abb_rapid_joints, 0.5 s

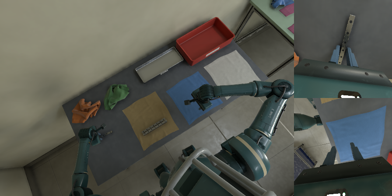R joints 87 70 -94 130 -95 85 -30, 341 -262 144, 0 0 -100, 100 0 0, 45. L joints 68 52 -86 76 -101 74 -71, 511 352 14, 0 0 -100, -99 12 0, 21. Torso joints 462. Base. Camera 220 53 1133, 30 -8 -95, -51 -85 -9
T_ROB_R: MoveAbsJ [86.6,69.7,-94.0,129.8,-95.4,85.0,-29.7], vmax, fine, tool0;
T_ROB_R: g_MoveTo 45.0;
T_ROB_L: MoveAbsJ [67.6,51.5,-85.7,76.3,-100.7,73.8,-71.0], vmax, fine, tool0;
T_ROB_L: g_MoveTo 21.4;
Set_torso [462.3];
Set_base [0.0,0.0,0.0];

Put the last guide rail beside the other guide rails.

T_ROB_R: MoveAbsJ [86.6,69.8,-94.0,129.8,-95.4,85.0,-29.7], vmax, fine, tool0;
T_ROB_L: MoveAbsJ [68.1,51.9,-85.5,77.2,-100.6,74.5,-70.5], vmax, fine, tool0;
T_ROB_L: g_MoveTo 0.3;
